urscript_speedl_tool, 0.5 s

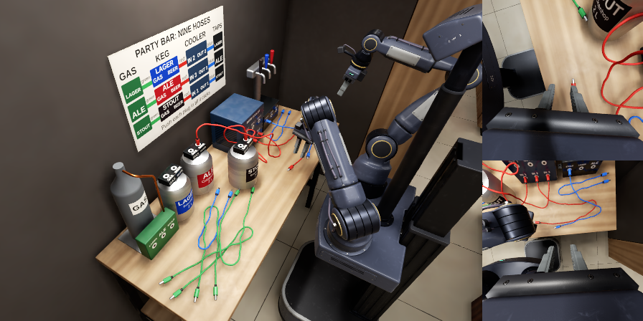R 427 598 1077, -23 97 13, 51 0 86, 31. L 268 850 966, -22 94 -25, -63 6 77, 31. Base. Camera 1759, 0 68 73, 100 -1 0

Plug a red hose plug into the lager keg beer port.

speedl(in_tool([0.001, 0.000, 0.000, 0.00, 0.00, 0.00]), a=5) # right
rq_move(184) # right
speedl(in_tool([-0.072, 0.068, 0.107, 0.02, 0.18, -0.28]), a=5) # left
rq_move(184) # left
set_base([0.000, 0.000, 0.000])
